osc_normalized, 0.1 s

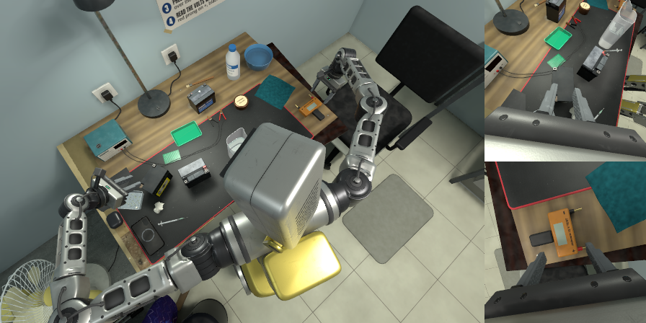R 498 -486 77, -7 27 -96, 97 26 0, 76. L 388 389 190, 34 -58 -74, -87 -50 0, 30. Base. Camera 26 120 1019, 31 -14 -94, -40 -92 0

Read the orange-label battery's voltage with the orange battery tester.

[-0.002, 0.008, -0.039, 0.000, -0.001, 0.007, -0.38, 0.000, 0.000, 0.000, 0.000, 0.000, 0.000, 0.45, 0.000, 0.000, 0.000]
